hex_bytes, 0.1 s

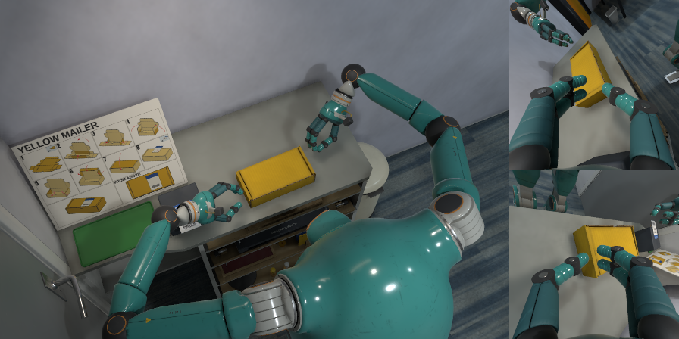R 137 1384 824, -46 63 -63, -74 -66 -13, 11, tips 0 -16 144, 12 12 145, -12 12 146. L -100 1352 637, 74 49 47, 5 65 -76, 22, tips 0 20 146, 12 -19 146, -12 -19 146. Base. Camera 2332, -3 88 47, 100 4 0

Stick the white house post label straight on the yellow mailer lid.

80480B7E9860804730F7480073785F8008938438008A08437EC84C78289F7E9892D36800800800800800800800800800800800800
